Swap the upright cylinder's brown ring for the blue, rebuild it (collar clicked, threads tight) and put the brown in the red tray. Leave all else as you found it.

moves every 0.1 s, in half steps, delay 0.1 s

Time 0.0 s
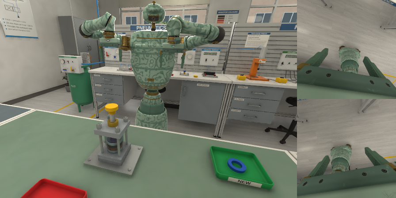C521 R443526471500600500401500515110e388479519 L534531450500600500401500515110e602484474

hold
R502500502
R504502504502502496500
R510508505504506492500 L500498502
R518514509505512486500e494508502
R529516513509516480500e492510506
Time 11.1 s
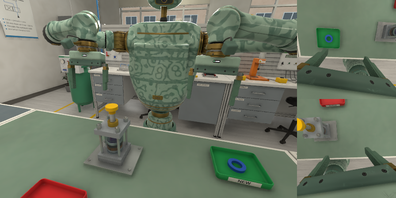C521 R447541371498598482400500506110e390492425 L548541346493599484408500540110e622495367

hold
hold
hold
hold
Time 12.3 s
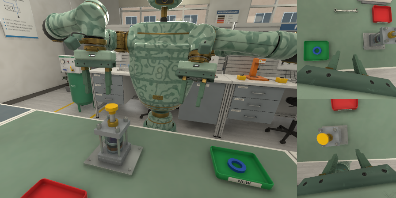C521 R464539351499600494400500507056e409488401 L529545345476586454412500547039e614503362

R555492439508500500500 L430510497469508520500
R545494448506500500500 L428510498469508520500
R532494462504500498500 L432510501467508522500
R521496477502500498500 L436508505467508522500
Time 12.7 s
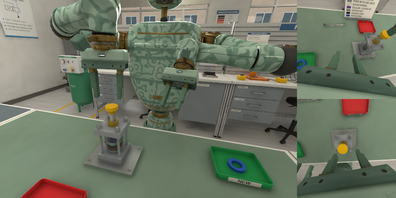C521 R475538340500600500400500507056e423487392 L514547344462569438414500552039e604513359

L440506511469508522500
L441506513469508522500
L440508511469508522500
R500498500 L438508507469508524500e460542508
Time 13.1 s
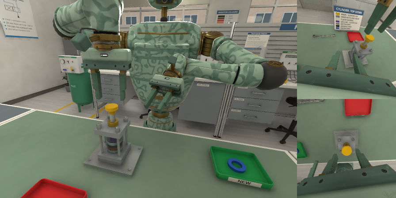C521 R476538339500600500400500506056e425487391 L501549345450546427418500557039e596525360

L438508507469508524500e458536506
L438508507471508523500e456534508
R500500502 L442506507473506521500e458530508
L450506506475506519500e460522508
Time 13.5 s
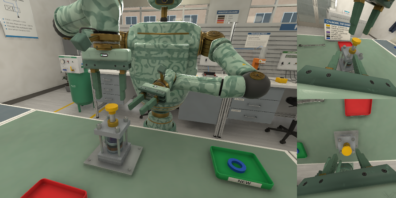C521 R476538339500600500400500506056e425487391 L488550346440521422421500561039e587533362

L464504506483506513500
L478502505490504508500
L490502504494502504500
hold
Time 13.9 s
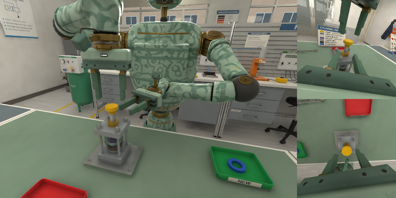C521 R476538339500600500400500506056e425487391 L482551347437509423422500563039e582535362

hold
hold
L500498500
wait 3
R500512500 L491502484
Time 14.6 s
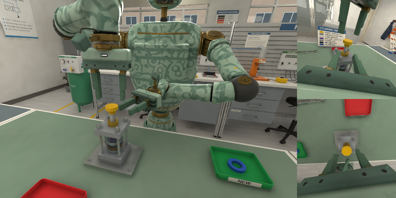C521 R476538339500600500400500506056e425487391 L482551347437509423422500563039e582535362

R500526502 L480506469
R498536502 L470504461e478484491
R498534502 L466502462e472482491
R500526502 L470502467e476486493
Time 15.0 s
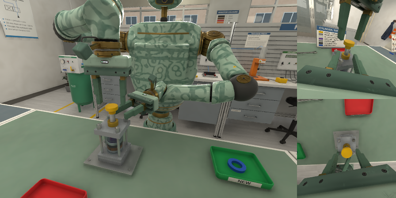C521 R476544339500600500400500507056e424491391 L477552340437508423422500563039e578532361

R502516502 L479500475e482490495
R500508502 L489498487502500500500e490494496
Le496496500
hold
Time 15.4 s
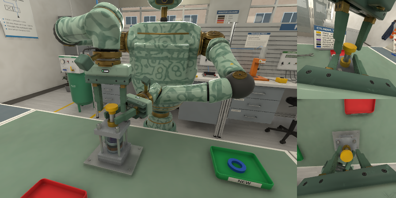C521 R476547339500600500400500507056e424493391 L473552335437509423422500563039e576531360

R502498500500500502460 L502500502500500500460
R502500500500500502460
R500498500500500500460 L500500500
R500498502500500500490
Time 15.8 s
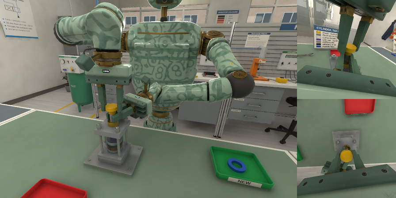C521 R476547339500600500400500506034e424492391 L474552335437509423422500563015e576531360

R500498502500500500490
R500498502500500500490
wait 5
R500496502
hold
hold
R500496502500454500500
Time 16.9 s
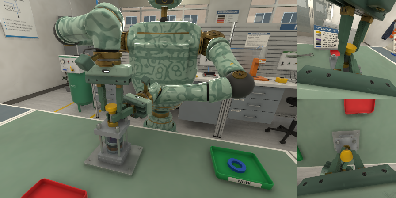C521 R476547339500600500400500507034e424492391 L474552335437509423422500563015e576531360

R500496502502406500500e500534498
R500496502502388500500
R500498502502388500500
R500498504502388502500
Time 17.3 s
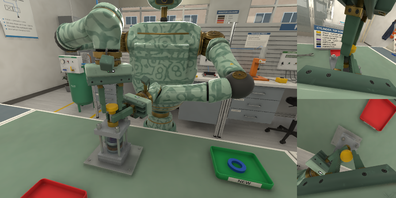C521 R476547339500600500423500436034e424500390 L473552335437509423422500563015e575531360

R500498504502390502500
R500498502502390500500
R500498502502396500500e510534498
R500498502502434502500
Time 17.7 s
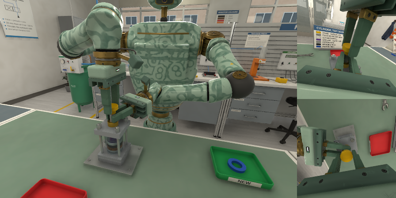C521 R476547339501600500493500400034e426507390 L473552335437509423422500563015e576531360

hold
hold
hold
R500498502500500500510
R500498502500500502503
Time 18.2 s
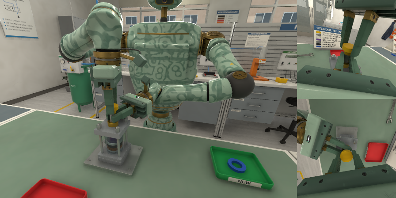C521 R476547339500600500503500400034e426508390 L473552335437509423422500563015e576531360

R492498500
R476500495
R472500497
R484500507
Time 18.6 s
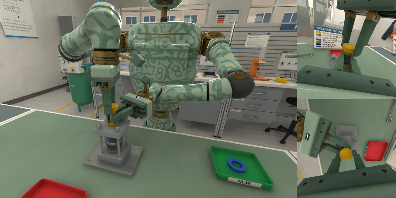C521 R472546339500600500503500400037e424507391 L473552335437509423422500563015e576531360

R515500511
R553500509
R560500503
R536500496
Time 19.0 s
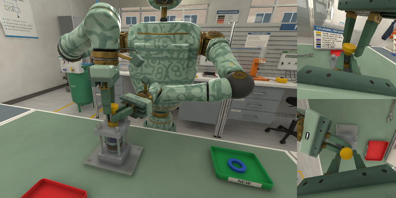C521 R478547340499600499503499400038e428507389 L473552335437509423422500563015e575531360

R492500492
R450498492
R442498501
R468500508
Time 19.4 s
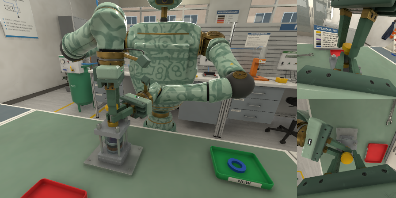C521 R474547339500600500503500400038e424507391 L473552335437509423422500563015e576531360

R511500511e500506502
R553498509e527502487
R560498503
R536498496
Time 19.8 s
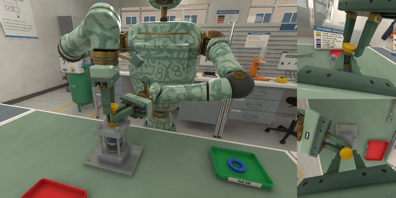C521 R478547340499600499503499400038e428507389 L473552335437508423422500563015e576531360

R492498492
R450498492
R444500501
R468500508
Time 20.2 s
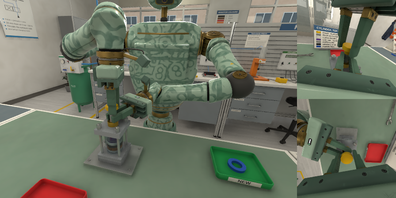C521 R473546339500600500503500400037e425507391 L473552335437509423422500563015e576531360

R511500511
R553498509
R560500503
R534500496
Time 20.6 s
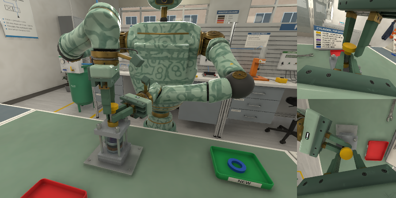C521 R478546340499600499503499400038e428506389 L473552335437509423422500563015e576531360

R492498492
R450498492
R444500499e467510518
R468500508e479510513
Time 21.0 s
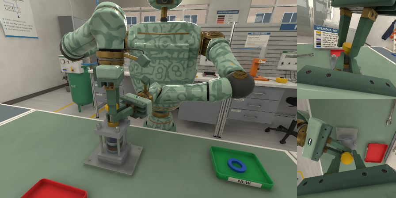C521 R473546339500600500503500400038e425507391 L473552335437509423422500563015e576531360

R511500511
R551498510500500500500
R560500503
R536500496
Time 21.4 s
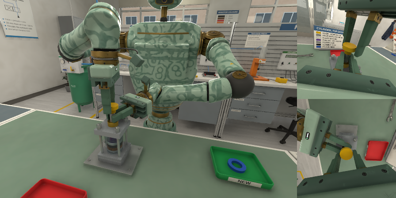C521 R478546340500600499503499400038e428507389 L473552335437509423422500563015e576531360

R492498492
R450498492
R444498501
R468498508
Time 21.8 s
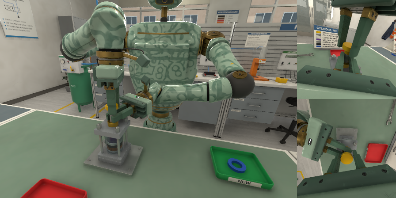C521 R474546339500600500503500400038e425507391 L473552335437509423422500563015e575531360

R511500511
R551500510
R560500503
R536500496
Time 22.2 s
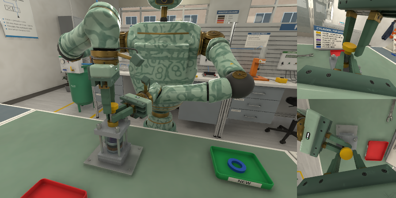C521 R477546340500600499503499400038e428506389 L473552335437509423422500563015e576531360

R492500492e504508498
R450498492e477510513
R444498499
R468498508
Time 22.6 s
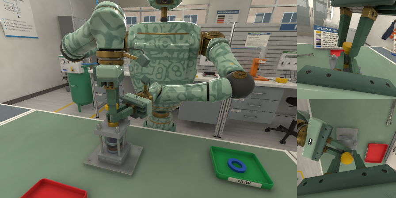C521 R474546338500600500503500400038e425507391 L473552335437510423422500563015e576530360

R511500511
R551500510
R558500503
R536500496
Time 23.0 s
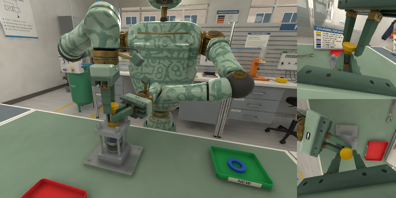C521 R478546340500600499503499400038e428506389 L473552335437509423422500563015e576531360

R494498492
R450498492
R442498499
R466498508
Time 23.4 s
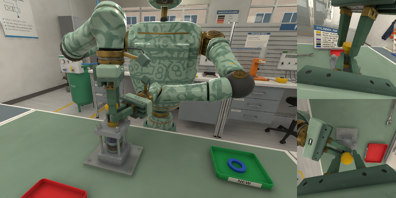C521 R473546338500600500503500400037e425507391 L473552335437509423422500563015e575530360

R513500513
R553500509
R558500503e537502480
R534500494
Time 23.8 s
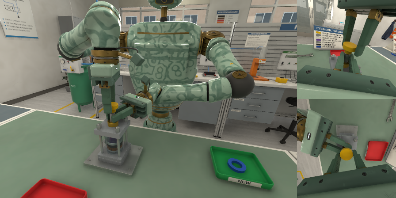C521 R478546340500600499503499400038e428506389 L473552335437509423422500563015e576531360

R490498491
R450496492
R444498501
R468500510
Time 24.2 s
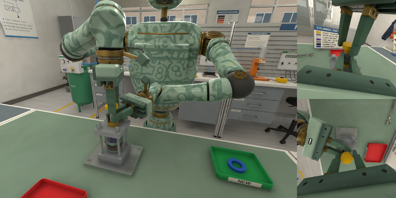C521 R473546338500600500503500400037e425507391 L473552335437509423422500563015e576531360

R513500511
R553498509
R558500503
R534500494
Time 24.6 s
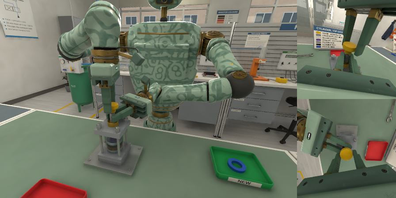C521 R478546340500600499503499400038e428506389 L473552335437509423422500563015e575531360

R500500492
R474498499
R472498505
R486498503
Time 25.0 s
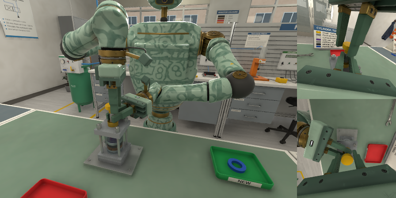C521 R476546339500600500503500400037e426506390 L473552335437509423422500563015e576531360

R498500500
hold
R500500502500500500463
hold
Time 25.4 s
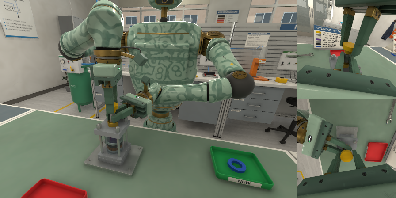C521 R476546339500600500503500400036e426506390 L473552335437509423422500563015e576531360

hold
hold
R500496500
R500488500
R500486502
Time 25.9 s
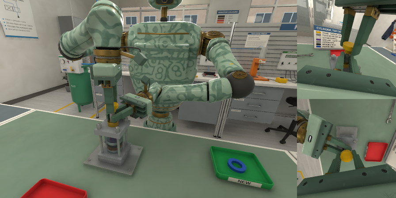C521 R476545339500600500503500400034e426505390 L473552335437509423422500563015e576531360

hold
hold
hold
R500482500 L502500500500500500525
R494470502500502500500
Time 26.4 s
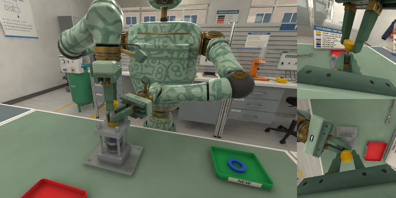C521 R476544339500600500503500400034e426504390 L473552335437509423422500563020e576531360

R476478509500508500500e482490509
R453498514500514500500 L500498504
R429520520500520500500 L509498516
R417538524502526500500 L521496529
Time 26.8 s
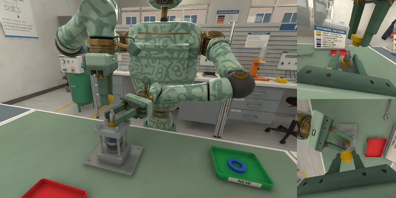C521 R468541341500600499496499400034e418503394 L474552336437509423422500563040e576531360

R413546526502528500500 L532482536e522508503
R411546524500526500500 L532468536e522500499
R409546525500526500500 L519456523504500498500e514488495
R409546527500528500500 L506454506508498494481e504476490
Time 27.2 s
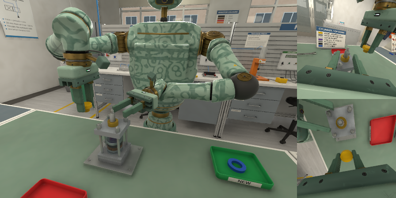C521 R449551346500600500476500403034e406510405 L480548343437510423422500563040e581531360

R411544526500528500500 L500474498515498485500
R411546524500526500500 L500496498523500479500
R411546524500526502500 L502506498527502477500
R411544526500528502500 L502508498529500477500e491466486
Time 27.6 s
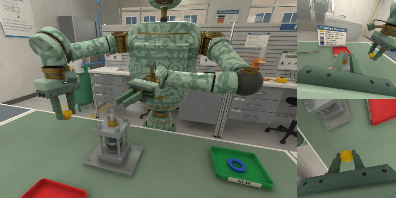C521 R429561351500600500456500410034e397515417 L480544343440527425422500563021e580526358

R411544526500528500500 L502508498529500477500e487462487
R413544524500526500500 L502508498529500475500e485462489
R419542522500524502500 L504510500529500475500e484462491
R429536520498522502500 L504508500529500475500
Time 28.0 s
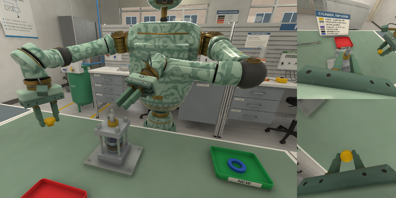C521 R410571355500600501439501421034e392518426 L480546342447553434422500563021e578518355

R449526517498516500500 L504508500531500474500
R467514512500510500500 L504508500531500474500
R484506505 L506508500529500475500
L506506502529500477500
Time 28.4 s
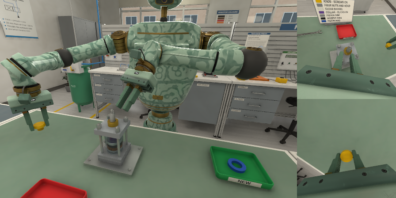C521 R400576358500600500431500428034e391519430 L481548342458575449422500563021e573510354

L504506502529500477500
L504506502529500475500
L506504502529500475500
L506502504531500474500
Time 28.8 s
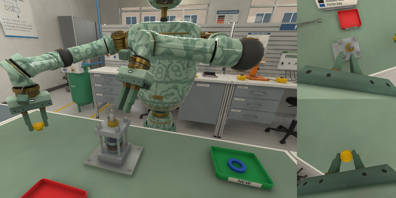C521 R400576358500600500431500428034e391519430 L482549342473591467422500563021e567504354

L506502504529500475500
L506502502529500477500
L506502502527500477500
L506500502523500479500
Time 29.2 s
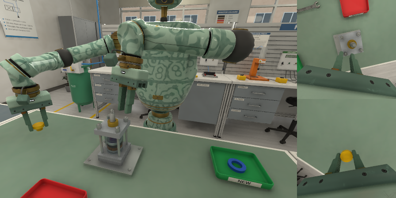C521 R400576358500600500431500428034e391519430 L483550342490599489422499563021e559499355

L504500504517500485500
L502500502510504492500
L502500500504534496500
L500498502500564500500
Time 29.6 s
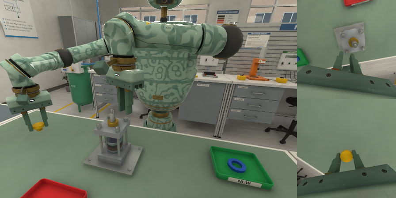C521 R400576358500600500431500428034e391519430 L484550342500600500425500566021e554499357

L500498502500578500500
L502500500500576500500
L500500500500548500500
hold
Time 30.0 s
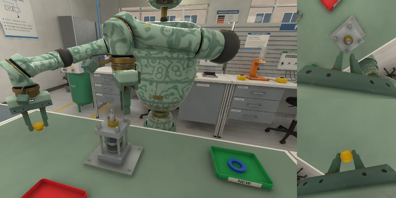C521 R400576358500600500431500428034e391519430 L484550342500600501470499595021e554503357

hold
hold
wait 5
L502498502
hold
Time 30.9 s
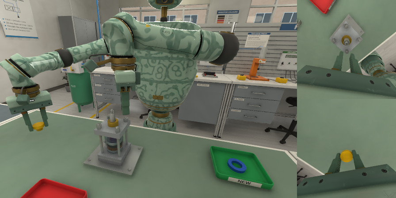C521 R400576358500600500431500428034e391519430 L484550343500600501472500596021e554503357

hold
hold
L500516504
L500532504
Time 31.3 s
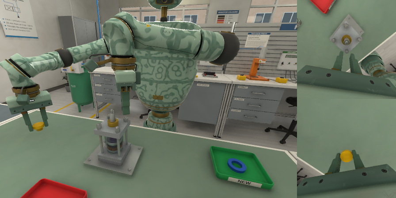C521 R400576358500600500431500428034e391519430 L484551343500600501472500596021e554503357

L500536502
L500532502
L500518502
L500506502
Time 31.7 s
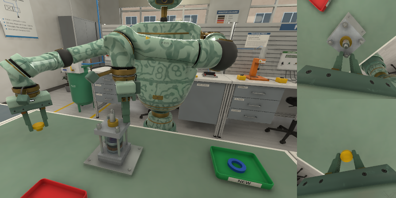C521 R400576358500600500431500428034e391519430 L484558343500600501472499596021e554508357

hold
L500498502498500500479
hold
hold
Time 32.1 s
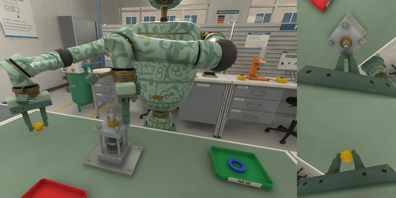C521 R400576358500600500431500428034e391519430 L484558343500600500472500596012e554508357

hold
L500498502500494502500
L500498502500454502500e502496498
L500498504500412500500
L500498504500394500500
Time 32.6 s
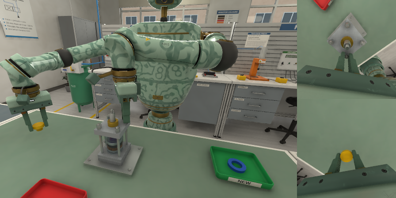C521 R400576358500600500431500428034e391519430 L484558343500600500451500587012e554506357

L500498502500390500500
L502498502500390500500
L502500502500390500500
L502500502500390500500
